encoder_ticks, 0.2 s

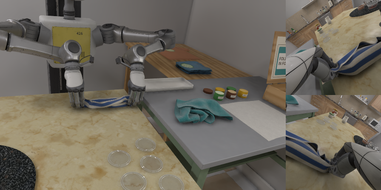R joints 91 53 -89 128 53 -81 114, 608 -78 777, 2 9 -100, 98 -21 0, 2, tips 16 36 135, 25 54 136, 6 55 135, -11 51 131. L joints 81 64 -82 120 55 -59 76, 655 144 776, -1 -8 -100, -98 21 0, 0, tips 17 -39 135, 27 -54 136, 6 -54 134, -11 -51 131. Torso joints 466. Base. Camera 1417 -284 1245, -76 48 -44, 48 87 13
3079,2649,1032,3500,2650,1127,3349,2,16,36,135,25,54,136,6,55,135,-11,51,131,2972,2773,1118,3419,2678,1372,2911,0,17,-39,135,27,-54,136,6,-54,134,-11,-51,131,466,0,0,2048

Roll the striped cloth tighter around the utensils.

3080,2648,1031,3498,2651,1127,3348,0,18,58,127,22,40,130,6,50,132,-11,51,131,2970,2772,1117,3418,2676,1373,2912,0,19,-60,127,22,-41,131,6,-50,133,-11,-51,131,465,0,0,2048
